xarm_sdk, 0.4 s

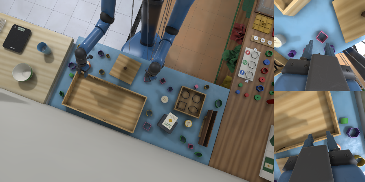R 622 -345 148, 42 -9 -90, -22 -98 0, 45. L 496 147 128, 7 -9 -99, -76 -65 0, 41. Base. Camera 804 140 1371, -14 -4 -99, -29 96 0
right.set_servo_cartesian([621.8, -344.7, 147.6, -179.8, -25.3, -12.5])
right.set_gripper_position(404)
left.set_servo_cartesian([496.0, 146.8, 128.0, 179.9, -6.6, -49.2])
left.set_gripper_position(369)
base.move(0.0, 0.0, 0.0)

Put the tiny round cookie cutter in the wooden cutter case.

right.set_servo_cartesian([622.2, -436.9, 111.5, -179.9, -32.9, -16.6])
left.set_servo_cartesian([489.7, 43.7, 109.0, 180.1, -9.2, -64.2])
